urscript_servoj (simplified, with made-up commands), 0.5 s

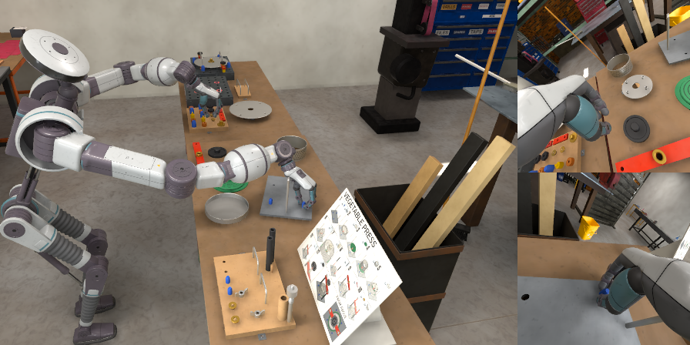R joints 101 27 -68 48 30 -81 77, 1017 -394 20, 2 -6 -100, 56 -82 6, 12, tips 21 40 152, 29 72 154, 5 73 154. L joints 108 55 -70 114 59 -82 56, 750 221 195, 0 -1 -100, -100 0 0, 16, tips 21 -40 153, 30 -76 154, 6 -77 154. Torso joints 434. Base. Camera 354 -1709 1107, 27 80 -54, 95 -31 3
right: servoj([1.7619, 0.4777, -1.1844, 0.8446, 0.5254, -1.4057, 1.3376])
right: rq_move(229)
right: set_thumb([0.021, 0.040, 0.152])
right: set_index([0.029, 0.072, 0.154])
right: set_middle([0.005, 0.073, 0.154])
left: servoj([1.8808, 0.9650, -1.2226, 1.9819, 1.0282, -1.4290, 0.9764])
left: rq_move(221)
left: set_thumb([0.021, -0.040, 0.153])
left: set_index([0.030, -0.076, 0.154])
left: set_middle([0.006, -0.077, 0.154])
set_torso([0.434])
set_base([0.000, 0.000, 0.0000])

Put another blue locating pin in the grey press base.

right: servoj([1.7934, 0.4884, -1.2066, 0.8616, 0.5530, -1.4276, 1.3350])
right: rq_move(207)
right: set_thumb([0.021, 0.036, 0.153])
right: set_index([0.029, 0.081, 0.155])
right: set_middle([0.006, 0.080, 0.155])
left: servoj([1.8810, 0.9657, -1.2223, 1.9830, 1.0285, -1.4294, 0.9768])
left: set_thumb([0.022, -0.040, 0.153])
set_base([0.000, 0.000, -0.0001])
